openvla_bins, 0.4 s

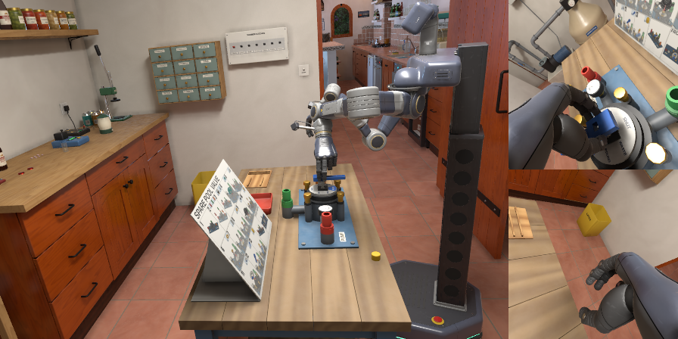R 292 -167 1799, 10 93 34, -54 -24 81, 35, tips 15 22 124, 24 72 126, 6 72 125, -9 40 66, -22 39 60. L 245 22 1349, 9 94 34, 10 -35 93, 26, tips 16 -26 124, 24 -67 126, 7 -67 125, -10 -42 56, -22 -41 51. Base. Camera 659, -10 -93 -34

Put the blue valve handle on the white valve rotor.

128 128 128 128 128 128 92 128 128 128 128 128 128 128 128 128 128 128 128 128 128 128 130 130 128 125 129 126 31 129 128 128 128 128 128 128 128 128 128 127 128 128 128 128 128 128 128
